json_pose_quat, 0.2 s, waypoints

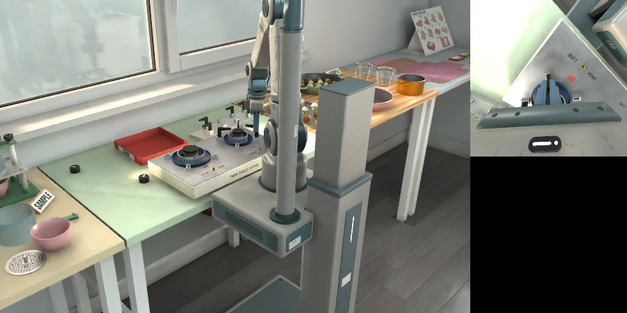R 337 -154 111, 1 2 -100, -70 71 0, 5. Base. Camera -801 1013 795, 66 -61 -44, -69 -73 -1
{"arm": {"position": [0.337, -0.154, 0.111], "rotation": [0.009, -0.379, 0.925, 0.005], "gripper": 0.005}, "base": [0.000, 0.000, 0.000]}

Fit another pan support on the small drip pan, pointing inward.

{"arm": {"position": [0.337, -0.154, 0.101], "rotation": [0.010, -0.381, 0.925, 0.004], "gripper": 0.000}, "base": [0.000, 0.000, 0.001]}
